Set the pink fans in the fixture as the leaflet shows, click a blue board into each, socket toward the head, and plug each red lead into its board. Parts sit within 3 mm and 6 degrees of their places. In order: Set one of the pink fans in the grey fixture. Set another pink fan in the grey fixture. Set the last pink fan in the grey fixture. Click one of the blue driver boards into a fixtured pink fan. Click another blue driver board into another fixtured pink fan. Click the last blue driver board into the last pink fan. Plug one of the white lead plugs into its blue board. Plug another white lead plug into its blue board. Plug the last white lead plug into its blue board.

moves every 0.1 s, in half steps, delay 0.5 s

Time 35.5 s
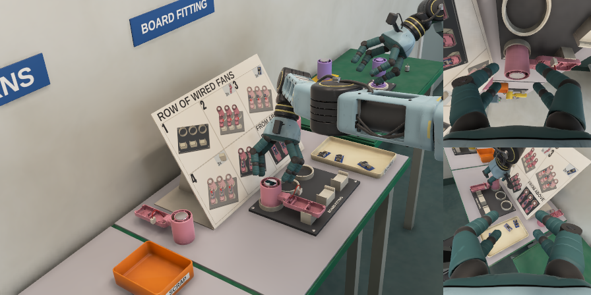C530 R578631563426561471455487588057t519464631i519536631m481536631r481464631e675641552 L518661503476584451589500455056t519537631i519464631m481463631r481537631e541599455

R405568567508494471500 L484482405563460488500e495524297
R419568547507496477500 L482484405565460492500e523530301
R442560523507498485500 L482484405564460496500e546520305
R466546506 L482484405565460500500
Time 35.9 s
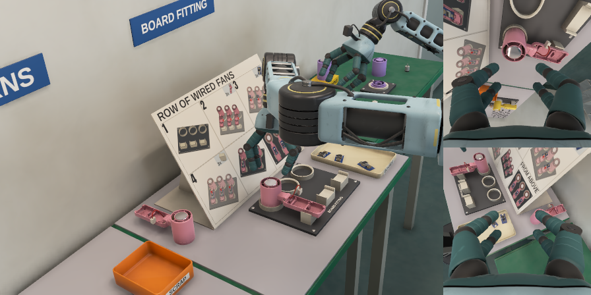C530 R561642575440575470448493585057t519464631i519536631m481536631r481464631e656631567 L515654492493597476596501473057t519537631i519464631m481463631r481537631e524594424

R486530497 L486486406564460504500
L485486409564462508500
L487486418557466511500
R500500500500500500500 L489488431549470512500
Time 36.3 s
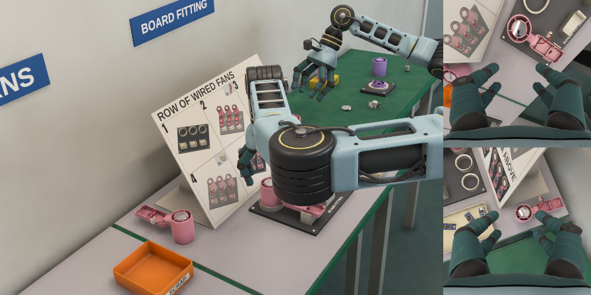C530 R546654587455584469444500583057t519464631i519536631m481536631r481464631e635626568 L512651477500599515600500496057t519537631i519464631m481463631r481537631e526597389

R500500500 L492490447537476509500
L493492462525482507500
L496494479515490505500
hold
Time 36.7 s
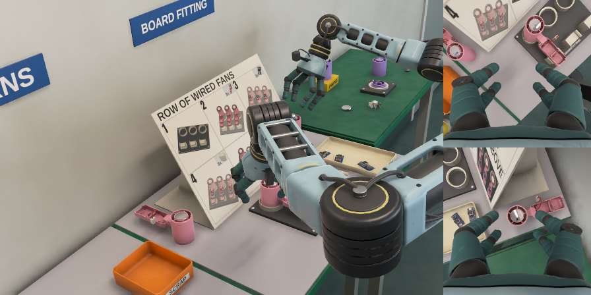C530 R543659587457586471444500583057t519464631i519536631m481536631r481464631e633628567 L508648460487583554597500523057t519537631i519464631m481463631r481537631e543596359

hold
hold
hold
hold
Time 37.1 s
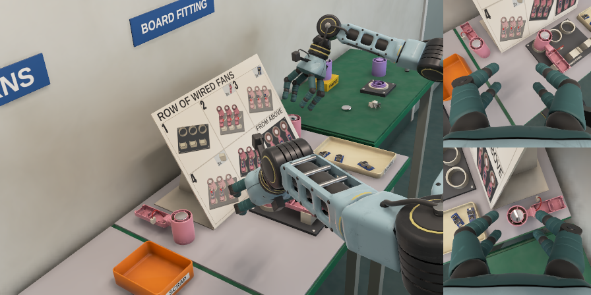C530 R543659587457586471444500583057t519464631i519536631m481536631r481464631e632627567 L506646453477572565594500534057t519537631i519464631m481463631r481537631e555592350

hold
hold
hold
L504500501
L504500503
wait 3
R497514495
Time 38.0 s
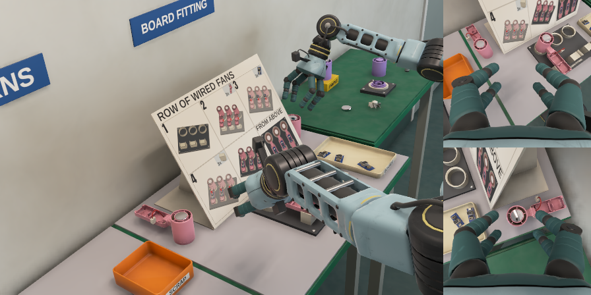C530 R543659587457586471444500583057t519464631i519536631m481536631r481464631e632627567 L506646452475571566594500535057t519537631i519464631m481463631r481537631e556591350

R493530493
R486550489
R482562486
R484560487
R488548489
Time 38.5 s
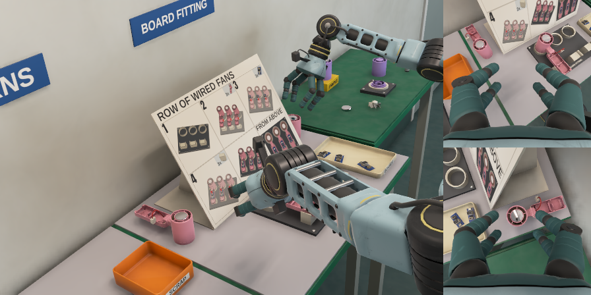C530 R543660587457586471444500583057t519464631i519536631m481536631r481464631e632628567 L506646453475571566594500535057t519537631i519464631m481463631r481537631e555592350

R493526495
R499512496 L502498498
hold
hold
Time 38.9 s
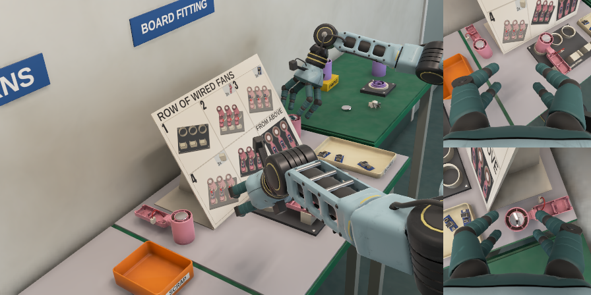C530 R540669585457586471444500583057t519464631i519536631m481536631r481464631e630630565 L506646453475571566594500535057t519537631i519464631m481463631r481537631e555592350

hold
Rt500506500i500494500m500494500r500506500
Rt500501500i500498500m500498500r500502500
Rt500506499i500491499m500491499r500509499
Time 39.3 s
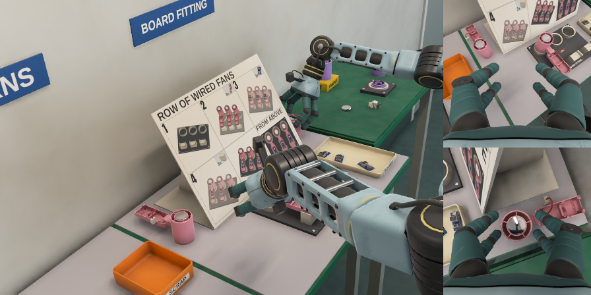C530 R538674584457586471444500583057t519464631i519536631m481536631r481464631e629631564 L506646453476571566594500535057t519537631i519464631m481463631r481537631e555592350

Rt500505500i500495500m500495500r500505500
Ri500495500m500495500r500505500
Rt500504500i500495500m500495500r500505500
hold
